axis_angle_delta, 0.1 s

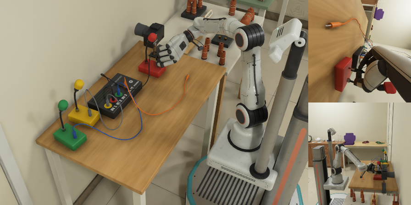R 611 -98 83, 82 30 -49, -34 94 1, 1, tips 25 49 154, 26 79 157, 9 64 89, -14 61 79, -31 60 72. Base. Camera -146 1281 1266, 35 -64 -69, -88 -48 0

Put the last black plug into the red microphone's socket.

position: 0.0 -0.1 -0.2; gripper: 0.0; thumb: 0.1 0.5 -0.2; index: 0.1 -0.7 -0.4; middle: 0.0 0.0 0.0; ring: -0.1 0.0 0.0; little: 0.1 -0.1 0.0
base: 0.0 0.0 0.0
